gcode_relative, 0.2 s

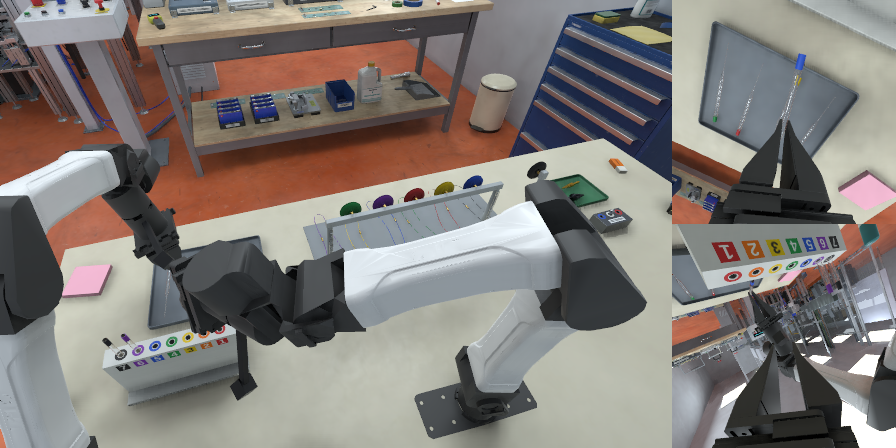R 240 113 201, 72 61 -33, -56 79 23, 22. L 404 174 75, -4 -20 -98, -24 95 -19, 6. Camera -82 -20 647, 68 -17 -72, -24 -97 0

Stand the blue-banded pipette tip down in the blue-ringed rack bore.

T1 G91 G1 X0.5 Y-1.0 Z0.6 A0.3 B-0.2 C-0.5 S28.2
T2 G91 G1 X-14.0 Y-12.8 Z14.4 A-5.0 B2.4 C5.5 S5.2
